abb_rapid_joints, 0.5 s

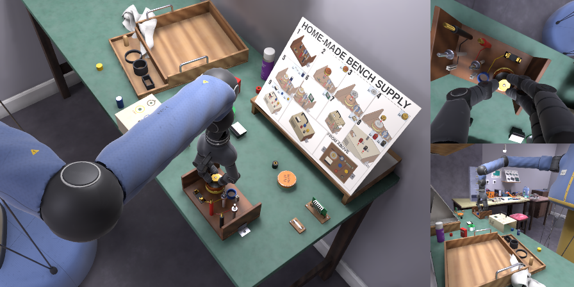R joints 95 46 -111 100 -72 1 10, 761 -323 72, -1 0 -100, -68 73 1, 13, tips 0 -18 176, 15 18 178, -15 18 178. Torso joints 735. Base. Camera 608 -993 1159, 13 58 -80, 98 -22 0
MoveAbsJ [95.1,46.5,-111.2,99.8,-72.3,0.6,10.1], vmax, fine, tool0;
g_MoveTo 13.4;
Set_thumb [0.0,-17.9,176.4];
Set_index [15.2,18.0,178.4];
Set_middle [-15.2,18.0,178.2];
Set_torso [735.4];
Set_base [0.0,0.0,0.0];

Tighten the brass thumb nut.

MoveAbsJ [90.9,47.3,-105.4,99.5,-75.7,-1.8,64.3], vmax, fine, tool0;
g_MoveTo 0.3;
Set_thumb [0.0,-10.7,173.7];
Set_index [15.2,12.0,175.8];
Set_middle [-15.2,13.5,176.3];
Set_torso [740.3];
Set_base [0.1,0.0,0.0];
